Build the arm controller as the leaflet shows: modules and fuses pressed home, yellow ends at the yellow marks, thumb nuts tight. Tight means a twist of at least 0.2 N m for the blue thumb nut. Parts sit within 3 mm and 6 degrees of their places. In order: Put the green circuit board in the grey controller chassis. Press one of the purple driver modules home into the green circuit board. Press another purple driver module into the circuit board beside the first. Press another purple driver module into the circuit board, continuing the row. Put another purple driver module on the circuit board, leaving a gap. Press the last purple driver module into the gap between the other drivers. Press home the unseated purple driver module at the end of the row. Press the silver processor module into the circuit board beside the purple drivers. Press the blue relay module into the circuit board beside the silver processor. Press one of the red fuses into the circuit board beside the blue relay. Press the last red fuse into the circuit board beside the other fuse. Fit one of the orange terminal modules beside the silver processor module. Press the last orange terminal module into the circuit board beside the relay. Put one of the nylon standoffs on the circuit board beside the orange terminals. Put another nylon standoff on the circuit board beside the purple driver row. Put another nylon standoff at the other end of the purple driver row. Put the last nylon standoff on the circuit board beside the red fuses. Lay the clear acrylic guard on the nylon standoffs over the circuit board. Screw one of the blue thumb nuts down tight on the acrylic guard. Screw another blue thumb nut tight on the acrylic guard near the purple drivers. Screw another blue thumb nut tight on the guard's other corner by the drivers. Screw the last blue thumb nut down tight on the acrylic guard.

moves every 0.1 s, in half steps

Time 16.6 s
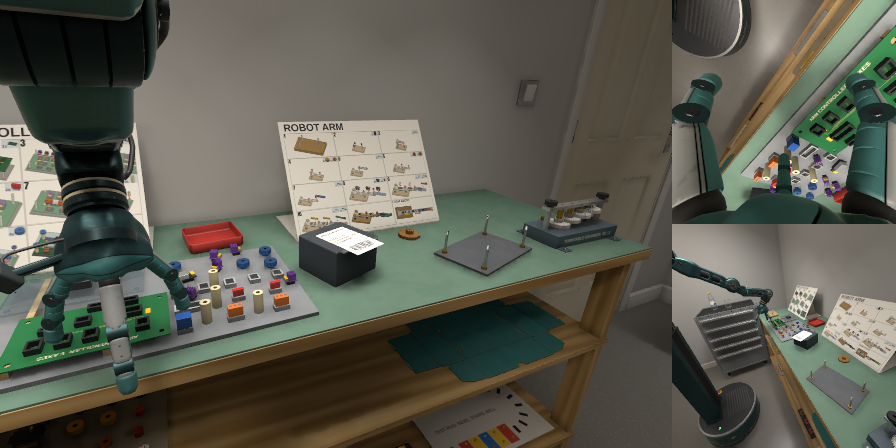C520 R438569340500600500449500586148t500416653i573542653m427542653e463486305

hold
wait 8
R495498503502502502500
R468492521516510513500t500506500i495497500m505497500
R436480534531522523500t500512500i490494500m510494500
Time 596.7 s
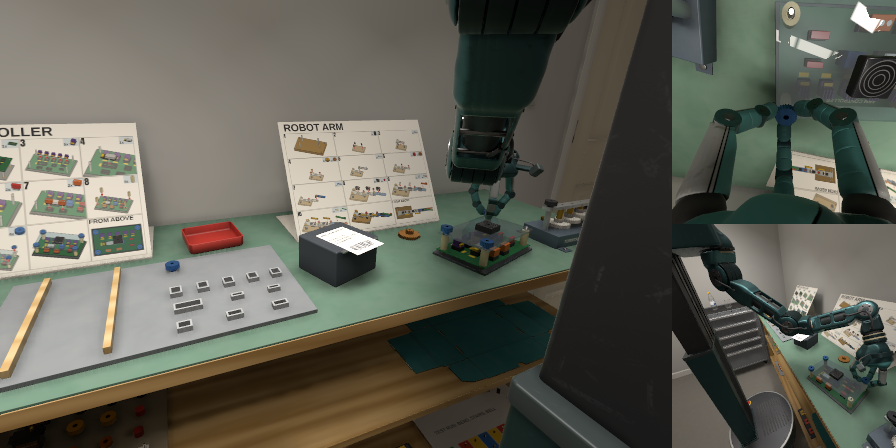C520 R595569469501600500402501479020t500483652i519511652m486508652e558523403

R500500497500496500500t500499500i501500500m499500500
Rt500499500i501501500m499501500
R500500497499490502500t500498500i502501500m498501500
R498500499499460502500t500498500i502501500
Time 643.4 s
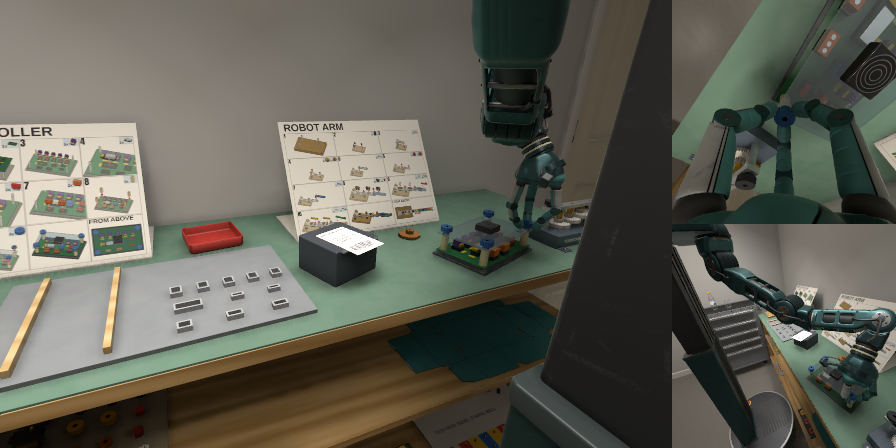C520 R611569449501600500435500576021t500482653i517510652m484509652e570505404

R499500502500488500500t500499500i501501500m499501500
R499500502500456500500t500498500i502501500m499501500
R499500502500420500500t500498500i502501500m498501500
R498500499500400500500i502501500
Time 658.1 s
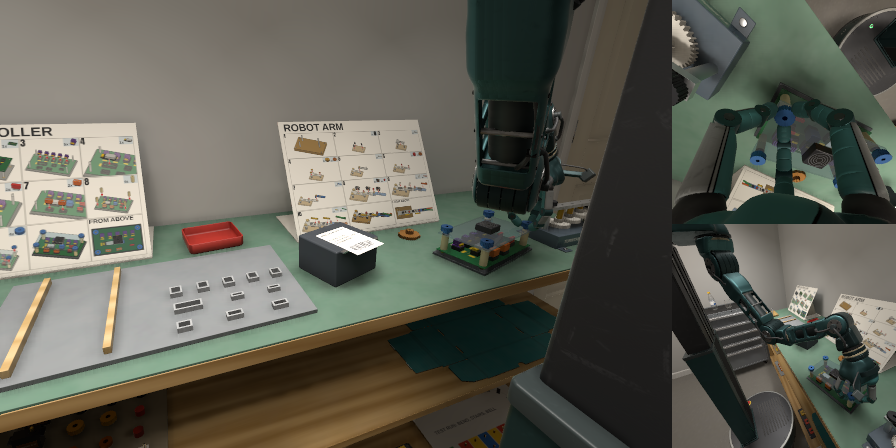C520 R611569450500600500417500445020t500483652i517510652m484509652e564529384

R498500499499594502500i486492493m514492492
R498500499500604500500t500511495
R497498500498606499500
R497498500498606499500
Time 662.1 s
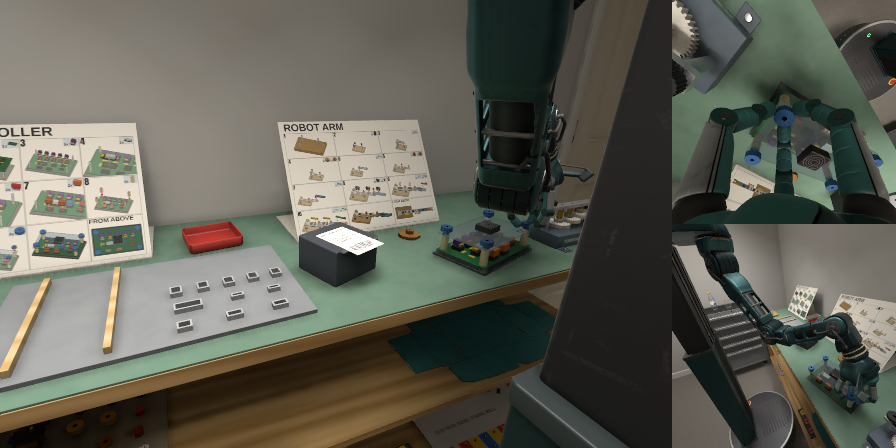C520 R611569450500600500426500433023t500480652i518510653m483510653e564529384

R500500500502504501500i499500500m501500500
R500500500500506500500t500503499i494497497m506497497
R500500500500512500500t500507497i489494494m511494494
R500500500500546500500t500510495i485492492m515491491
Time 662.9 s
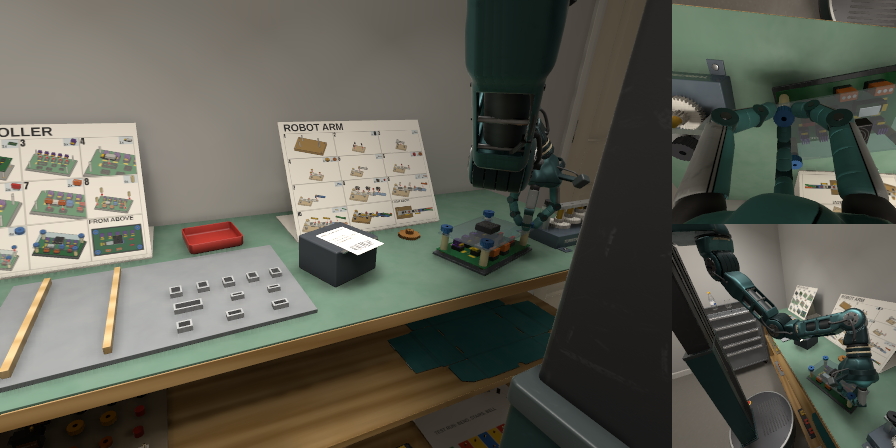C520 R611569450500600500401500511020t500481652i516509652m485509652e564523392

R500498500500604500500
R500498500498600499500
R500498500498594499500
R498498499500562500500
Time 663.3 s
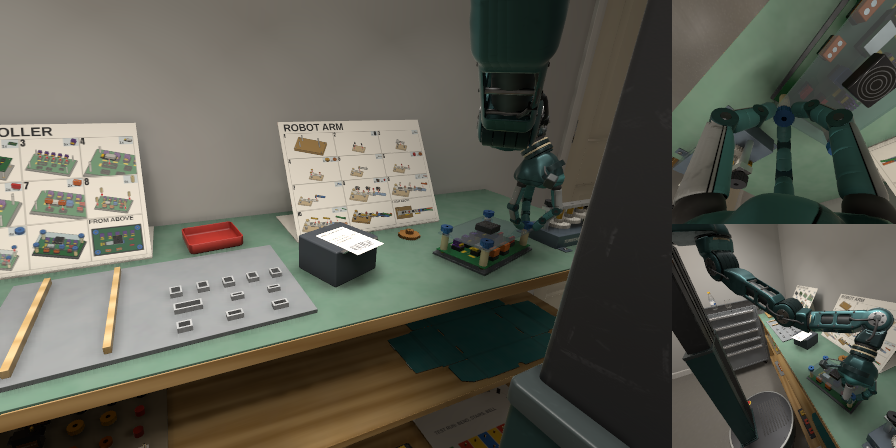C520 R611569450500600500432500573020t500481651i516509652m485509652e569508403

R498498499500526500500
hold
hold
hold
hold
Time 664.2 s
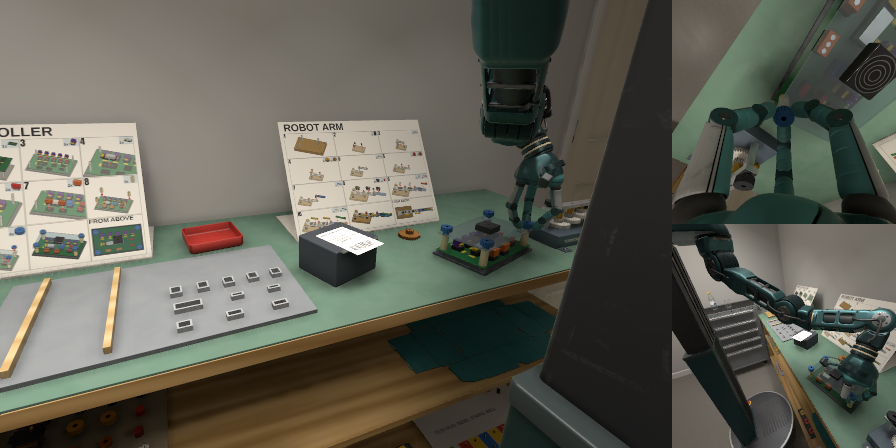C520 R611569450500600500434500575023t500480652i517510653m483510653e570505404

R500498500500488500500t500499500i501501500m499501500
R500500500500456500500t500498500i502501499m499501499
R500500500500420500500
R498500499500400500500
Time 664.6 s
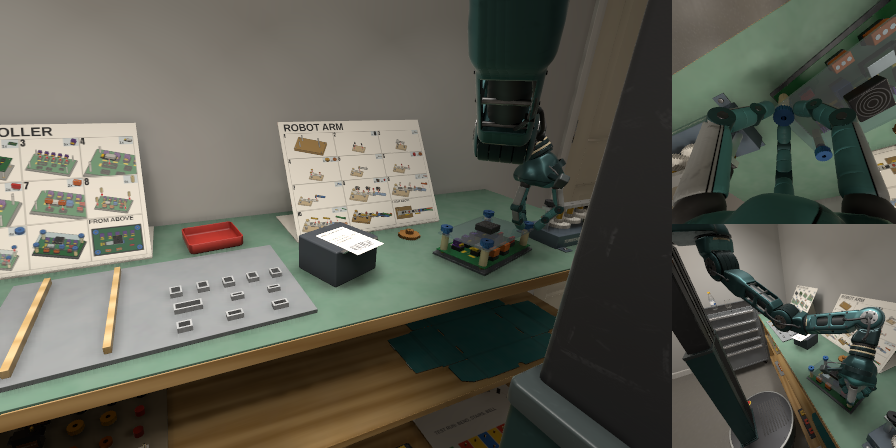C520 R611569450500600500409500542026t500478652i519511652m482510652e567513400

R498500499501396498500
R501500498501396498500m498501500
R501500498500394500500
R501500498500394500500i501500500
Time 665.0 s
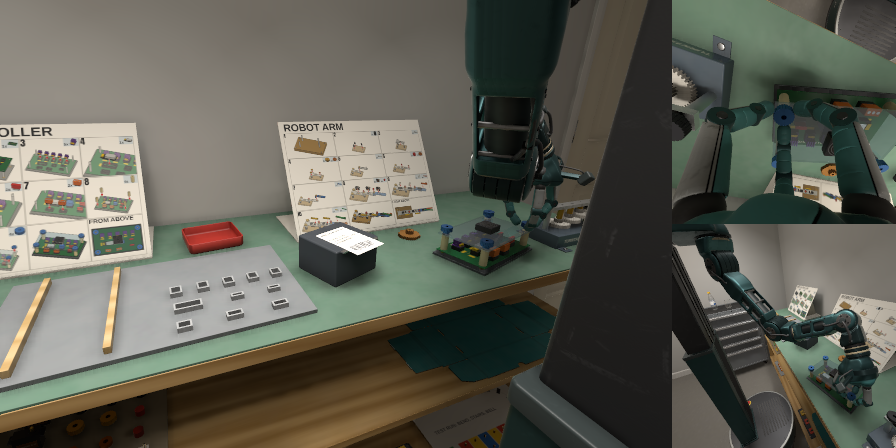C520 R611569450500600500406500465028t500478652i519511652m481511652e563526389

R501502498502400501500
R501500498503434500500
R500500500501474498500
R500500500500496500500t500499500
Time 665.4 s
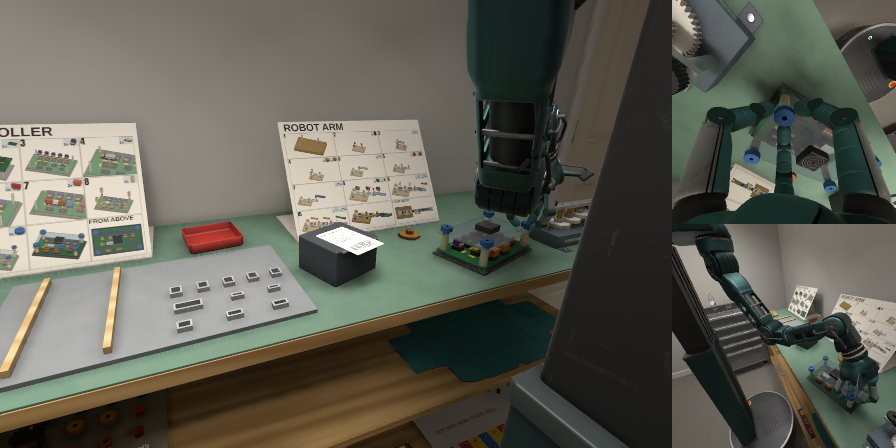C520 R611569450501600501427501431028t500478652i520511652m480511652e564529383

hold
Rt500501500i499499500m502499500
R500500500500502500500t500504500i497498500m504498500
R500500500500504500500
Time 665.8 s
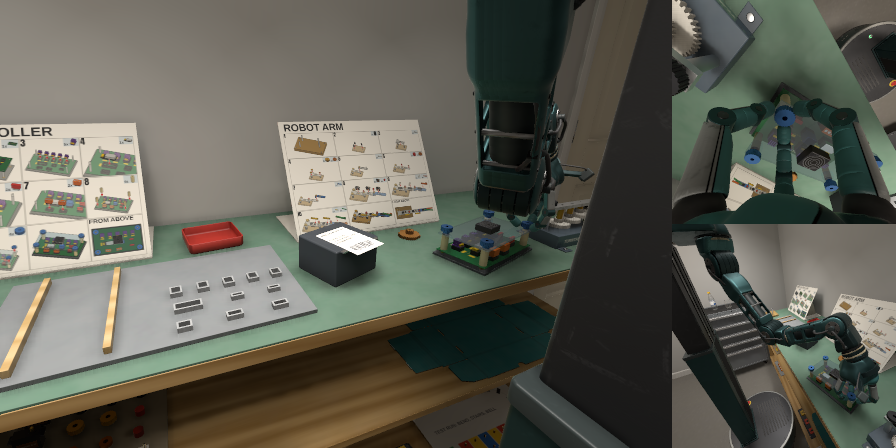C520 R611569450500600501426501432025t500480652i518511652m482510652e564529383

R498500499499504502500t500504500i496498500m504498500
R498500499499504502500t500504501i501500500m501500500
R500502500500506500500t500501500i497499499m503498499
R500502500500510500500t500505497i492495496m508495496
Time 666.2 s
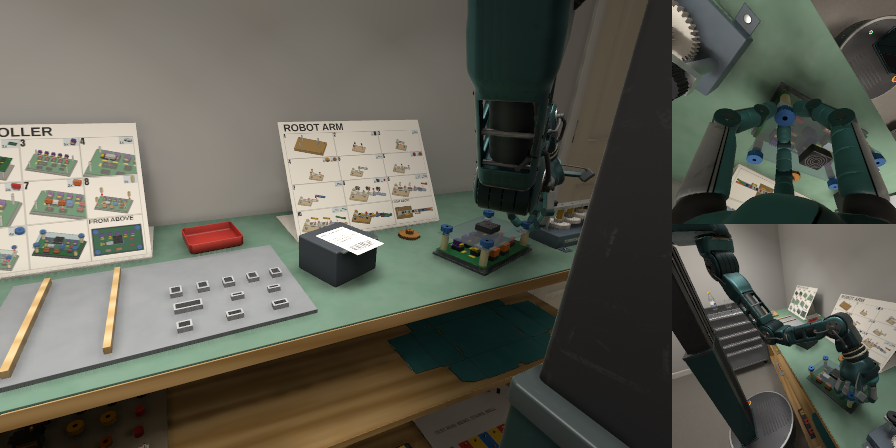C520 R611569450500600501424500435023t500481653i518510652m483510653e564529384

R498502499500536500500t500508495i486492493m513492493
R498500499500568500500t500509495m514492492
R500500500500584500500m513493493
R500500500498588499500
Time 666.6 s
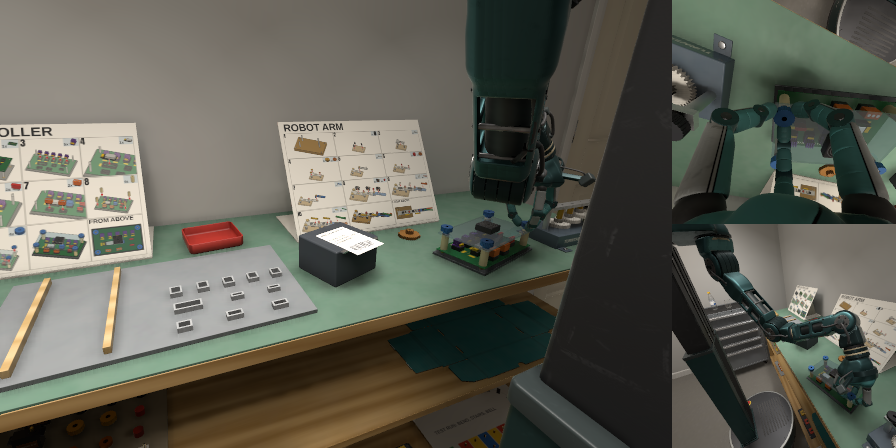C520 R611569450500600501402500480020t500482651i516509652m484509652e563526388

R498498499498588499500
R500498500500588500500
R500498500500588500500
R498498499500584500500
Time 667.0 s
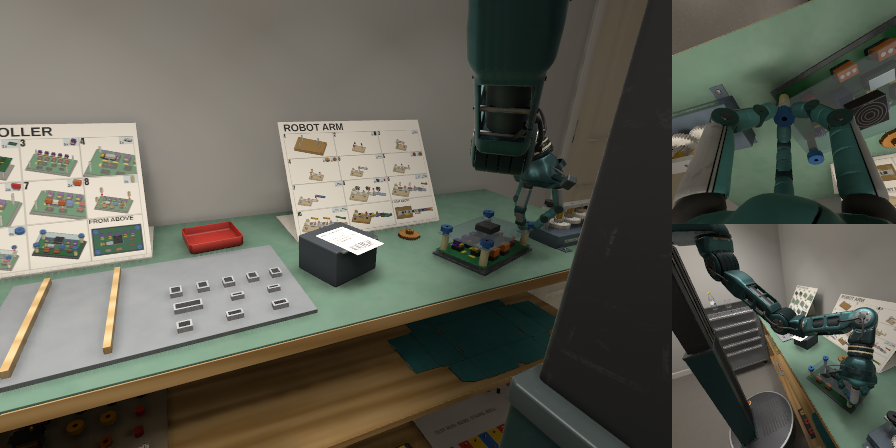C520 R611569450500600500410500545020t500482651i516509652m484509652e565517397

R498498499498554499500
Rt500508497i491494496m510494495
R498498499500504500500i489493495m512493494
Rt500509496i488493494m512492493
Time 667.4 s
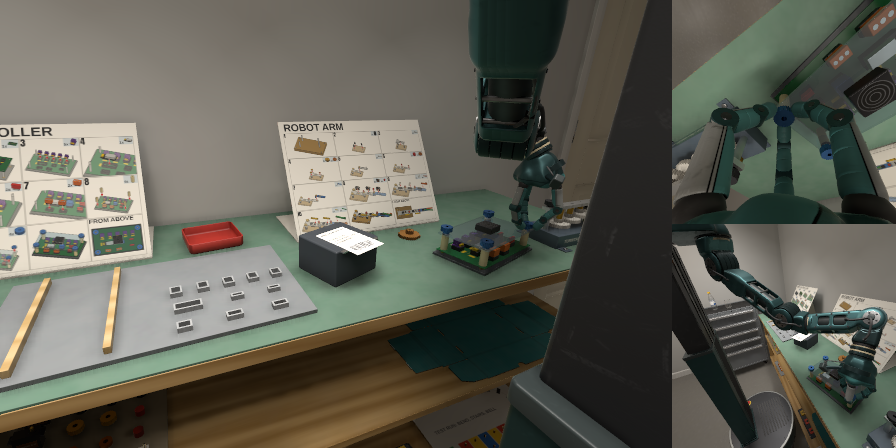C520 R611569450501600500419501559020t500482652i516509652m484509652e567512400

hold
Rt500508497i491494496m510494495
R500498500500498500500t500503499i496498498m504498498
R500498500500496500500t500499500i501500500m499500500
R498500499500496500500t500499500m499501500
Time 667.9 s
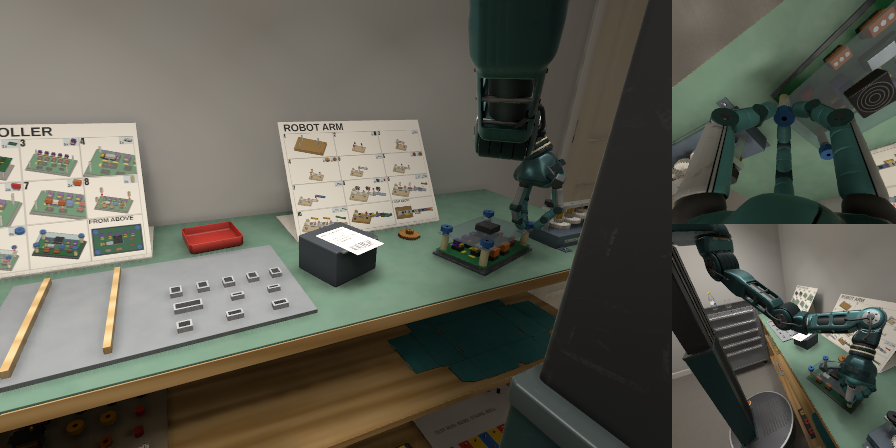C520 R611569449501600500418501557023t500480652i517510652m483510652e567512400

R498500499500492500500t500498500i501501500m499501500
R500500500500464500500t500498500i501501500m499501500
R499500502500430500500
R500500500500414500500
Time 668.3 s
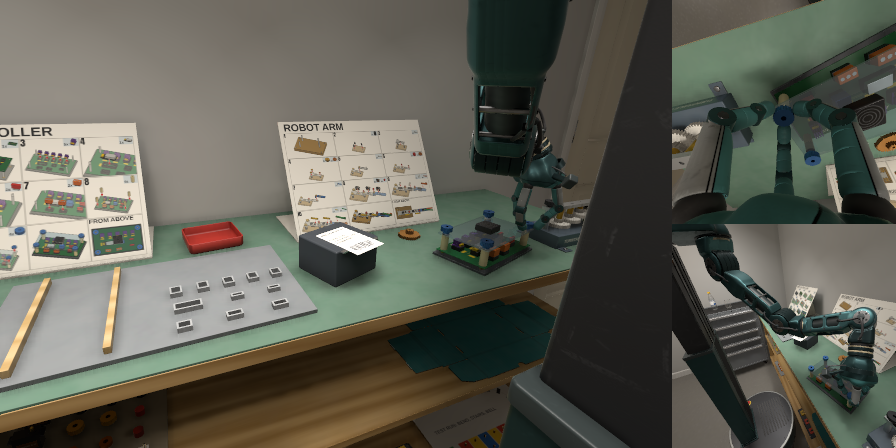C520 R611569450500600500403500524026t500478652i518511652m482511652e565518396

R500498500500412500500m499501500
R501500498500412500500
R500500500502410501500i501501500
R500500500502412501500
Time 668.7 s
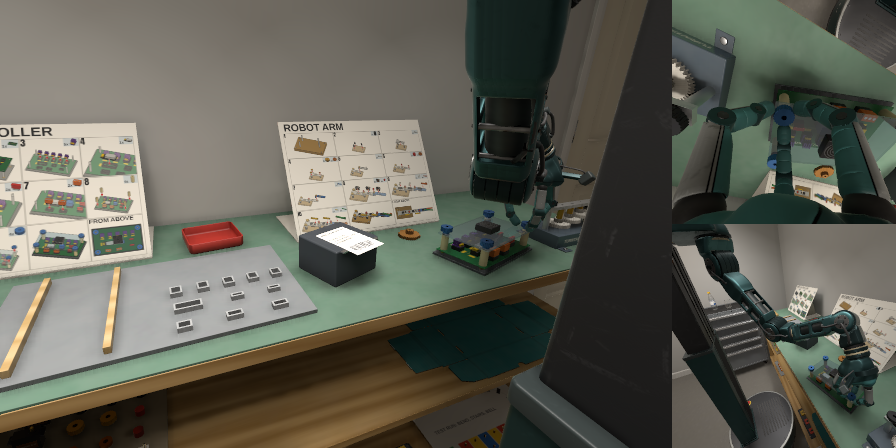C520 R611569450500600500409500459028t500478652i519511652m481511652e563526388

R500500500501416498500
R501500498501444498500t500499500
hold
hold
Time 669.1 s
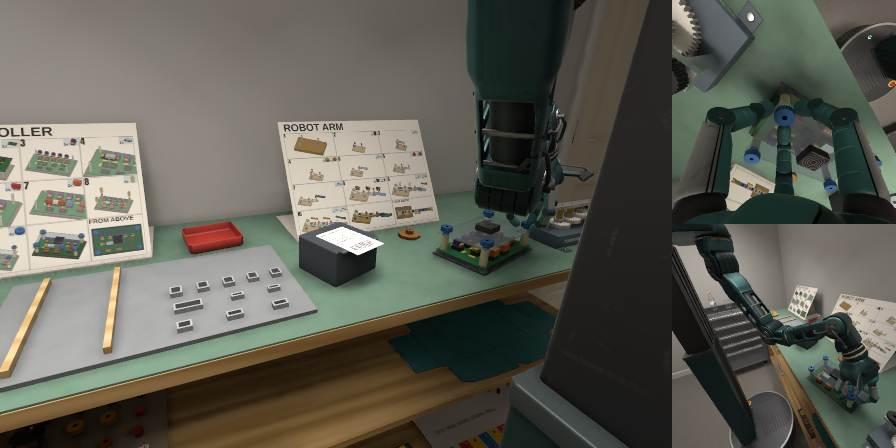C520 R611569450500600500427501432028t500477652i520511652m481511652e564529383

hold
R500500500500502500500t500504500i496498500m504498500
R500500500500504500500
R500500500500504500500t500504500
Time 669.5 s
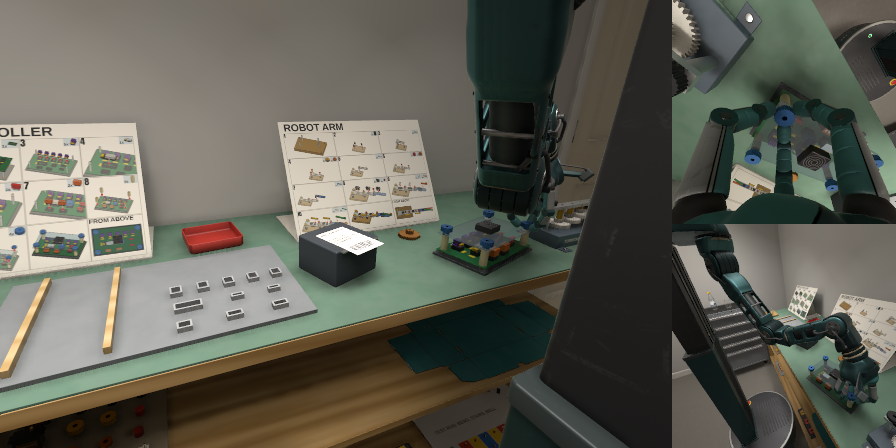C520 R611569450500600500426501433024t500480652i518510653m483510653e564529383

R500500500500504500500t500505498i492495496m508495496
R500500500500506500500t500511494i483490490m516491490
R500500500500510500500t500513493i481489489m518489489
R500500500500538500500t500511494i484490490m516491490
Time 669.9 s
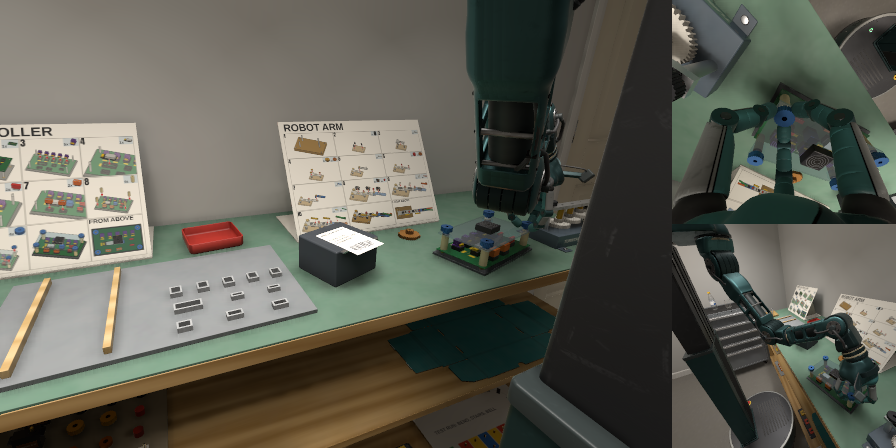C520 R611569450500600500423500437020t500482651i517510652m484509652e564529384

R500498500500566500500t500512494i482490490m517490490
R500498500500580500500t500513493i481489489m519489489
R500498500500584500500t500517491i477487485m523487485
R500498500500584500500t500520489i474485482m526485482
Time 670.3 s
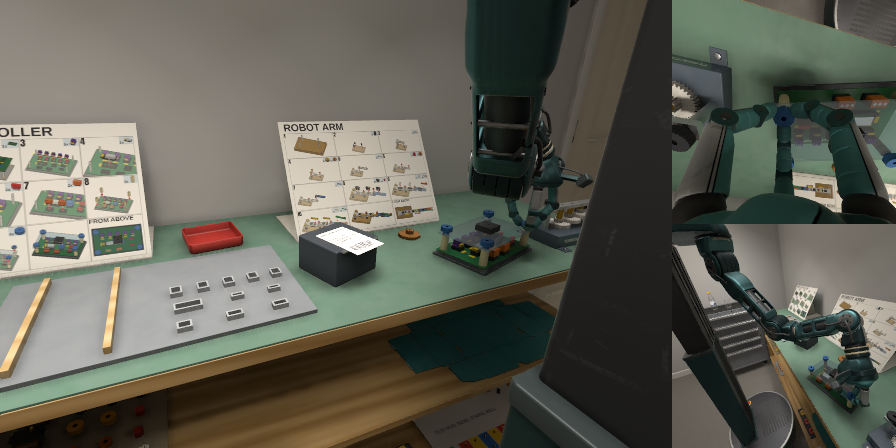C520 R611569450500600500400500494019t500482651i516509651m485509651e563525390

R500498500500584500500t500523487i472483479m529483479
R500498500500584500500
R500498500498578499500
R500498500498550499500
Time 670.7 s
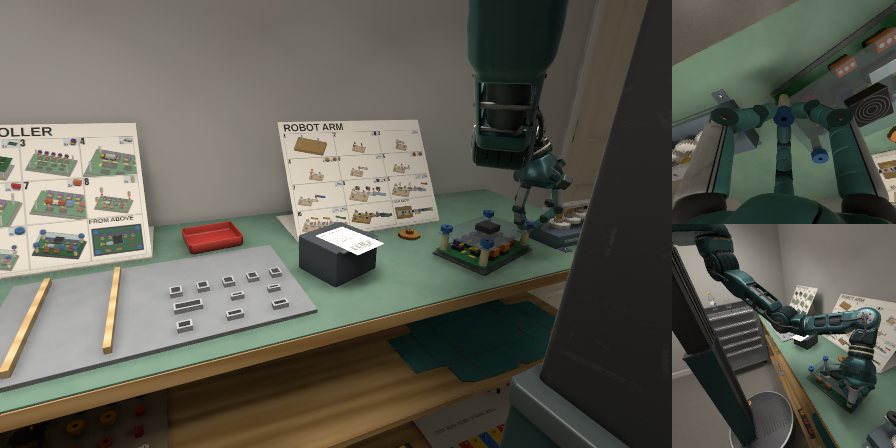C520 R611569450501600500413501549019t500482651i516509651m485509651e566516398

R500498500500520500500
hold
Ri471483479m526484480
R501498496500504500500
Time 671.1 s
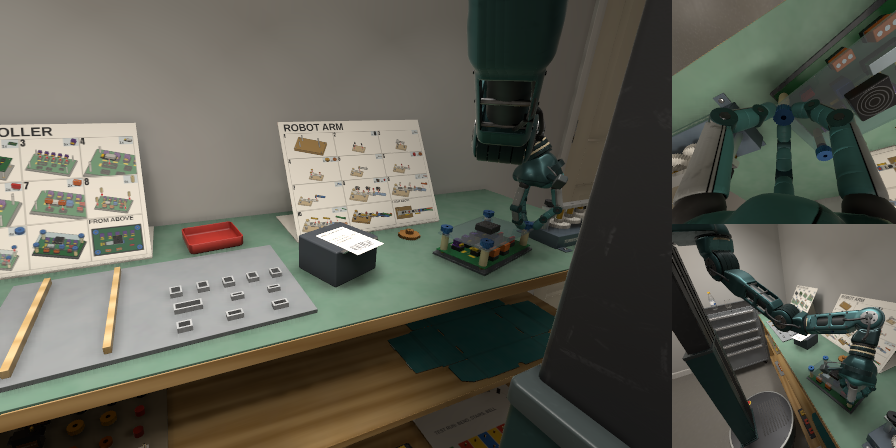C520 R611569450501600500415500552019t500481651i516509651m486508651e566514400

R501498496500512500500
R501498496500522500500
R500498497499526502500
R498498496499524502500
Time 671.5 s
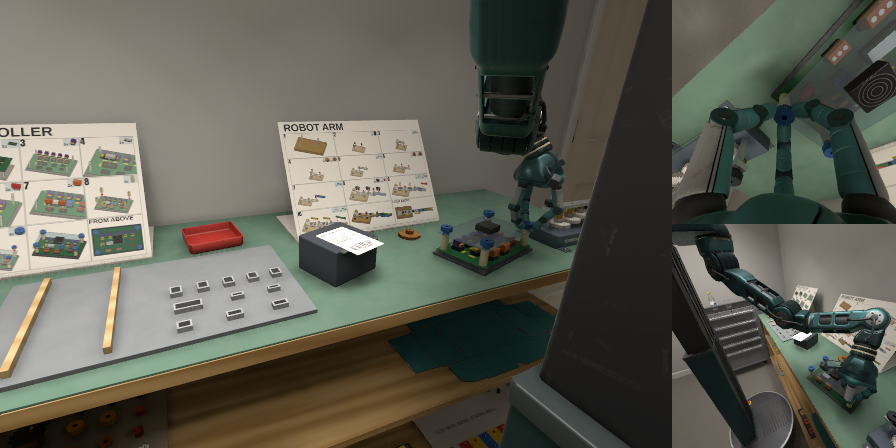C520 R611569450501600499423501564019t500481651i516509651m486508651e568510402

R498498496500516500500t500524486i471482479
Ri471482479m526484481
Ri472482479m527484480
Ri472482479m527483480
Rt500518490i478486485m521487486
Rt500506497i492495496m508495496
Rt500499500i501500500m500500501
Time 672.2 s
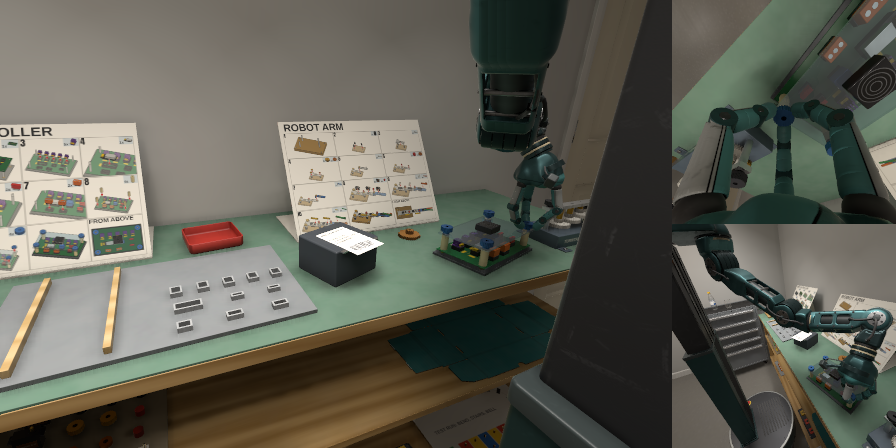C520 R611569449501600500426501568020t500481651i516509651m485509651e568509402

R500498500502500501500t500499500m499500500
Rt500498500i501501500m499500500
Rt500498500i501501500m499501499
Rt500498500i502501500m499501499
hold
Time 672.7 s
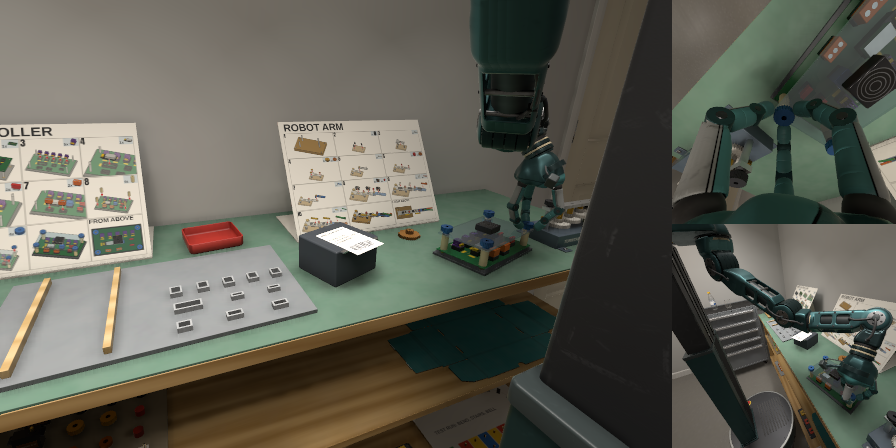C520 R611569449500600500427500568027t500478651i519511652m482510651e568509402

Rt500500499
Rt500499500i502501500m497502500
Rt500498501m497502501
Ri502501500m497502501
Rt500498501i502501501m498501501
hold
R498498499
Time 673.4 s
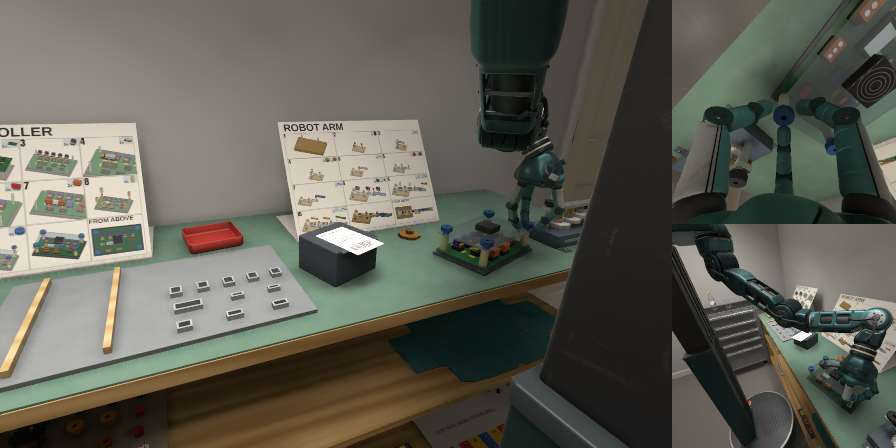C520 R611569450500600500426500568033t500475652i522513653m479512652e568509402

R498486499
R500470500
R502446497
R506424495501500498500
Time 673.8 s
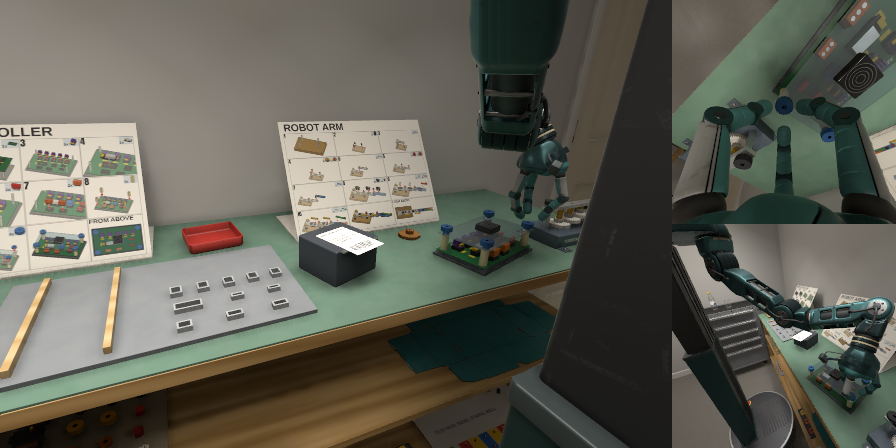C520 R611560449501600500426500568033t500475652i522513653m479512652e568509402

R527408498513500492500
R551402499525500486500
R564408485525500484500
R564420475521500486500t500499500
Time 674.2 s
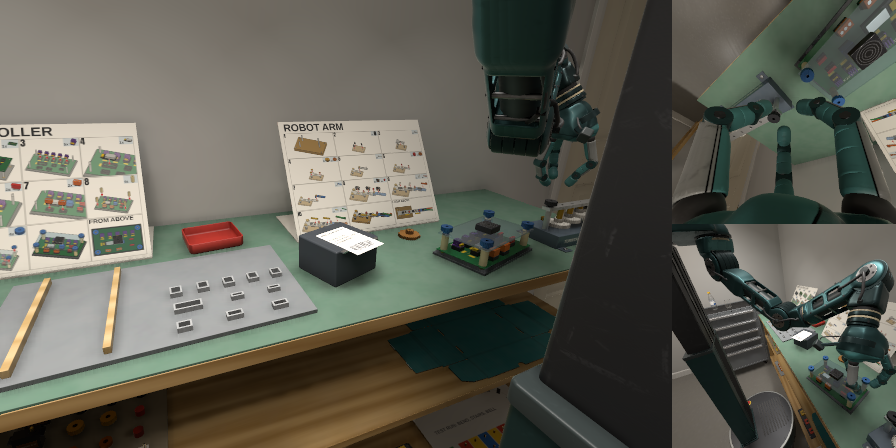C520 R622540448510598516426497567033t500475652i522513653m479512652e572510399

R549442475514500488500
R533460480509500492500
R516480489
hold
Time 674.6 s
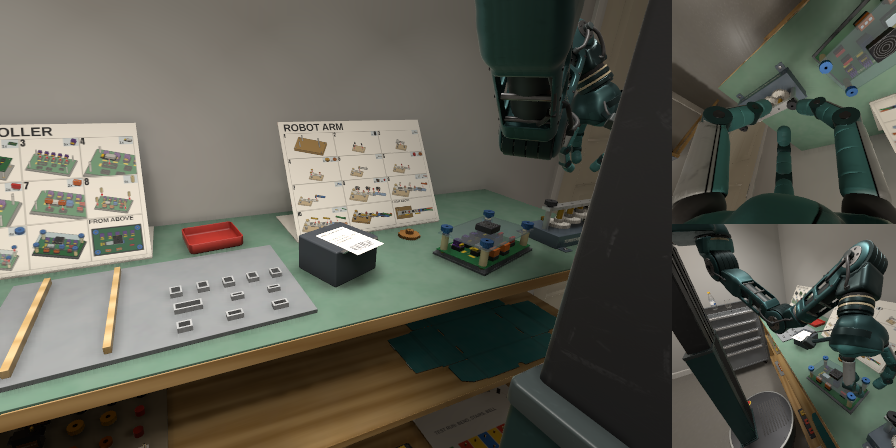C520 R628532444515596522426496567034t500474652i522513653m479512652e576511397

hold
hold
hold
hold
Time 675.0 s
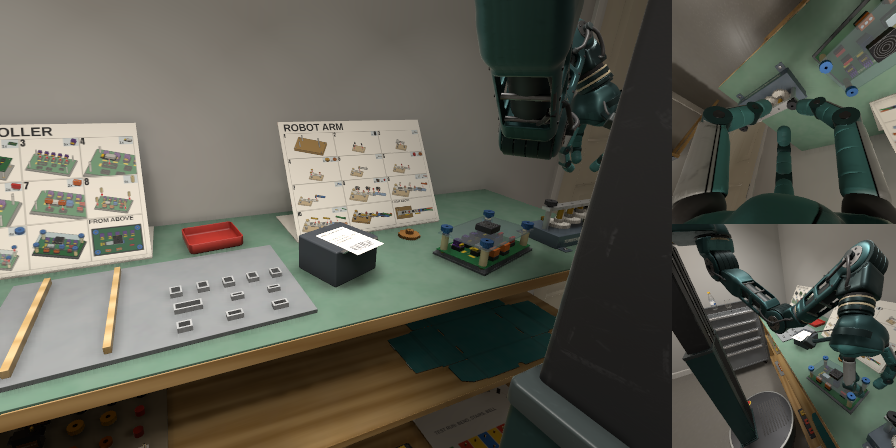C520 R628532444515596522426496567034t500474652i522513653m479512652e576511397

hold
hold
hold
hold
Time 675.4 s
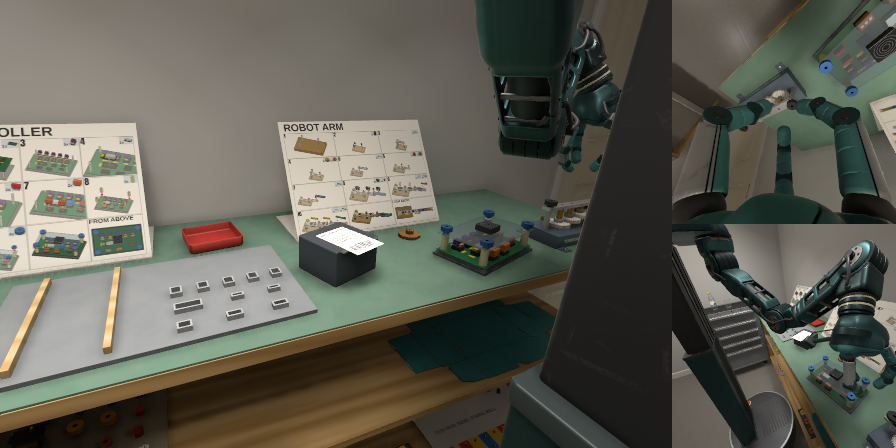C520 R628532444515596522426496567034t500474652i522513653m479512652e576510397

done
